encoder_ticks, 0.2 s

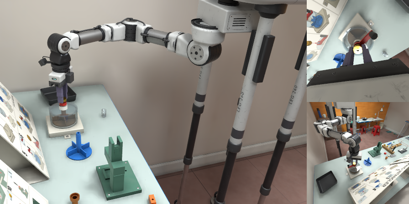R joints 62 89 -89 94 89 -91 65, 766 -135 136, 1 1 -100, -53 -85 -1, 24. Torso joints 637. Base. Camera 870 985 743, -36 -80 -48, -93 36 8
2750,3057,1041,3120,3060,1012,2785,24,637,0,0,2048

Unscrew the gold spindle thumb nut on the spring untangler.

2752,3059,1039,3122,3058,1015,2450,0,638,0,0,2048
